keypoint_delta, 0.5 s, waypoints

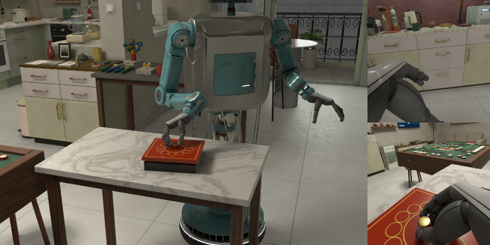R -43 592 1492, 3 72 -69, -100 0 -3, 16, tips 15 30 124, 24 60 126, 6 62 125. L 631 561 1683, 5 78 -62, -99 13 8, 96, tips 15 12 123, 21 -106 124, 4 -106 125. Base. Camera 668, 0 32 95, 100 1 0

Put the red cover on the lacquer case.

R499511499486500500515500501t502517495i498491497m500493497 L500500500
